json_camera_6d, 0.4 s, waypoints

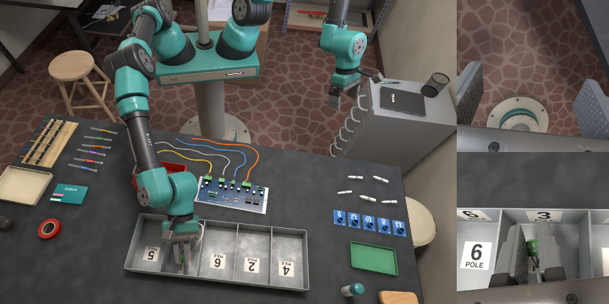R -126 284 737, 4 100 7, -100 4 -6, 14. L 413 -189 958, 16 80 58, -80 45 -40, 94. Camera 851, -1 -53 -85
{"right": {"position": [-0.126, 0.284, 0.737], "rotation": [0.061, 0.068, -0.996, -0.997, 0.042, -0.058], "gripper": 0.014}, "left": {"position": [0.413, -0.189, 0.958], "rotation": [0.583, 0.395, -0.710, -0.796, 0.450, -0.403], "gripper": 0.094}}

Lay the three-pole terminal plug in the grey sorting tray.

{"right": {"position": [-0.126, 0.284, 0.777], "rotation": [0.038, 0.252, -0.967, -0.999, 0.043, -0.028], "gripper": 0.000}, "left": {"position": [0.413, -0.189, 0.958], "rotation": [0.583, 0.395, -0.710, -0.796, 0.451, -0.403], "gripper": 0.094}}
